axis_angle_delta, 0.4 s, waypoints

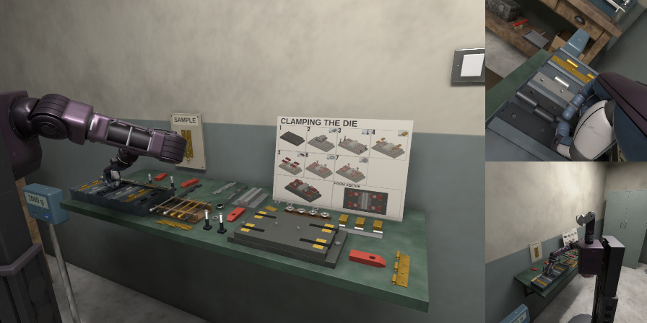R 379 -136 47, -12 15 -98, 51 86 7, 0, tips 15 29 90, 16 46 91, 6 37 53, -8 36 47, -18 35 43. Base. Camera -742 -631 469, 96 -2 -29, -3 -100 -5

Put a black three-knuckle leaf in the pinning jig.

position: 0.0 0.0 1.0; gripper: 0.0; thumb: 0.0 0.5 -0.2; index: 0.1 -0.5 -0.3; middle: 0.0 0.0 0.0; ring: 0.0 0.0 0.0; little: 0.0 0.0 0.0
base: 0.0 0.0 0.0
